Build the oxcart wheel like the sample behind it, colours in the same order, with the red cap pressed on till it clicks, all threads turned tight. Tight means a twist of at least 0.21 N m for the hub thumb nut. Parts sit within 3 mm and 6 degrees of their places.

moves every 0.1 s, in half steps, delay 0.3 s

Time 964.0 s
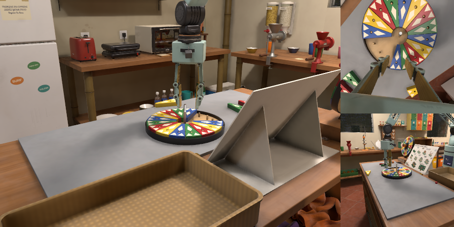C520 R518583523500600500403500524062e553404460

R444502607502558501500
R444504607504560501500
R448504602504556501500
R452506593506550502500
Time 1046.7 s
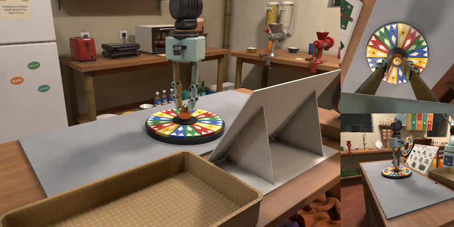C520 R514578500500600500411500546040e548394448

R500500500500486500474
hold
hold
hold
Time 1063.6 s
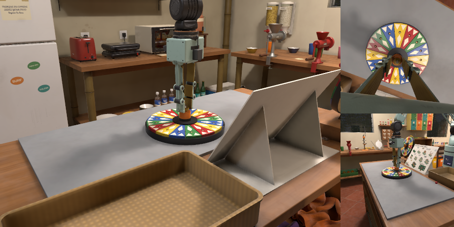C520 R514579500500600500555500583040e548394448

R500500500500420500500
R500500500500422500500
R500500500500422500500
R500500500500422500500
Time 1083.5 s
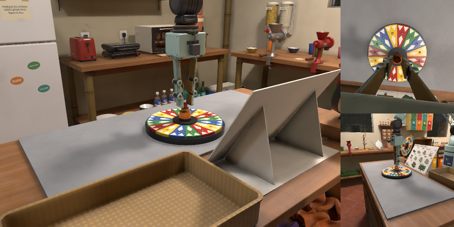C520 R514575500500600500581500558034e549391446

hold
hold
hold
hold
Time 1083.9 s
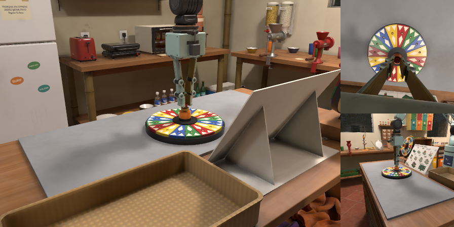C520 R514575500500600500581500558018e549391446

hold
hold
R500498500
R500496500
hold
hold
R500496500500500500532
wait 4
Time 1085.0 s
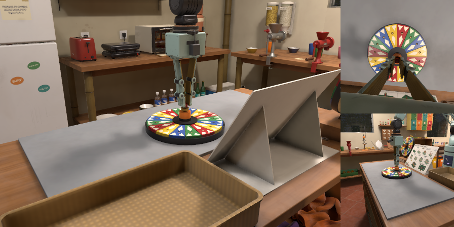C520 R514575500500600500581500558019e549391446

hold
R500498500
R500494500
R500478500
R500458500
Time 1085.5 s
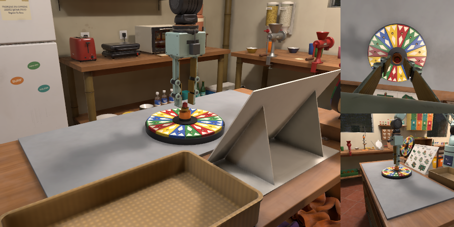C520 R514574500500600500581500558050e549391446

R504440495500500500540
R506432490
R515426478
R526426461
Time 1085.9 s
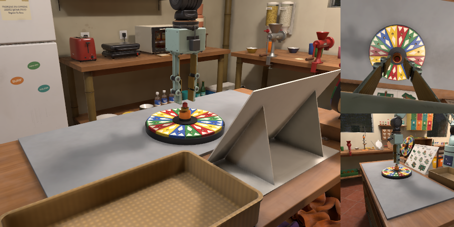C520 R514569500500600500581500558050e551388444

R533432449
R535442445
R529460455
R519480473
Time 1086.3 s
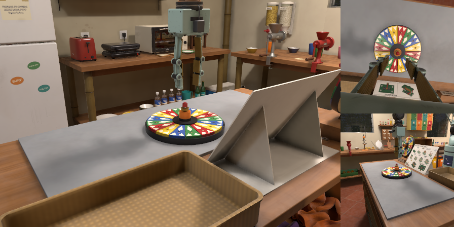C520 R517554495500600501581500558074e558376434

R508494490
R501500498
hold
hold
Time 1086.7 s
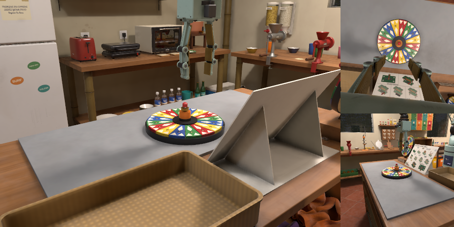C520 R523544485499600501581500558090e564366424

hold
hold
hold
hold
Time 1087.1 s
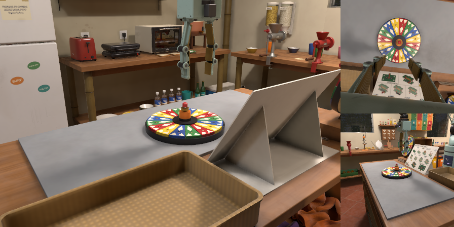C520 R524544485500600500581500558090e564367424

hold
hold
hold
hold
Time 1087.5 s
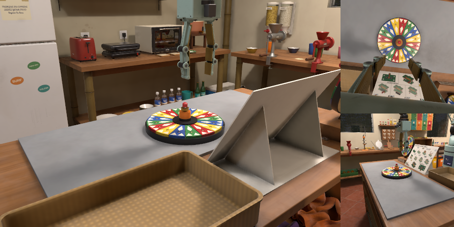C520 R524544485500600500581500558090e564367424

hold
hold
hold
hold
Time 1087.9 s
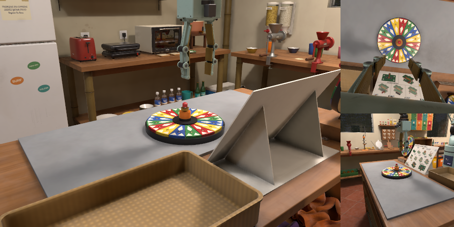C520 R524544485500600500581500558090e564367424

done
